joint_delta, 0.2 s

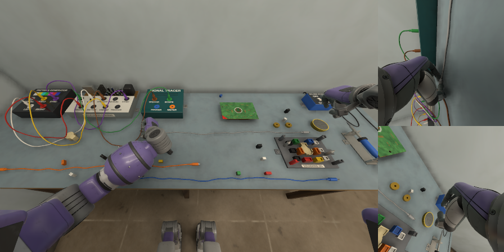R joints 46 86 -34 101 44 -51 21, 481 -545 957, 0 -47 -88, 100 0 0, 7, tips 17 31 107, 18 63 108, 6 43 74, -10 40 66. L joints 40 26 -49 103 -30 -89 21, 483 226 803, 12 77 -63, -99 15 0, 0, tips 17 -35 106, 19 -58 107, 6 -43 69, -10 -40 61. Torso joints 450. Base. Head 0 55. Camera 150 0 1324, 57 0 -82, 0 -100 0

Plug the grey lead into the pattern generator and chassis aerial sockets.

R500500500500500499500499t500500500i500500500m500500500r500500500 L498499498498499500501499t501492496i501509496m500500497r500500497 B500500500
